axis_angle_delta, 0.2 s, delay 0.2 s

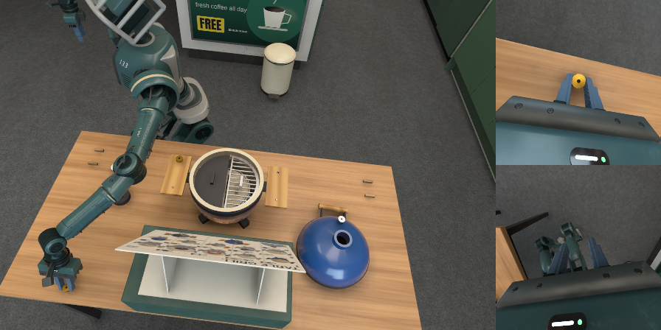R 255 -304 999, 1 0 -100, -26 -97 0, 38. L 521 702 775, 22 35 -91, 87 -50 1, 23. Base. Camera 126 1134 1879, -27 -49 -83, -91 40 5

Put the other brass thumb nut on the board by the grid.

left position: 0.0 -0.2 1.7; gripper: 0.1
base: 0.0 0.0 0.0
